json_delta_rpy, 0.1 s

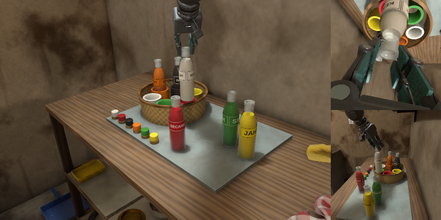R 878 -91 324, 38 43 -82, -75 66 0, 29. Camera 141 -732 581, 62 64 -45, 69 -72 -6

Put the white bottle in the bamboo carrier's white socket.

{"arm": {"position": {"x": -0.9, "y": 23.7, "z": 1.4}, "rotation": {"roll": 0.0, "pitch": -0.1, "yaw": 0.9}, "grip": 0.00}}
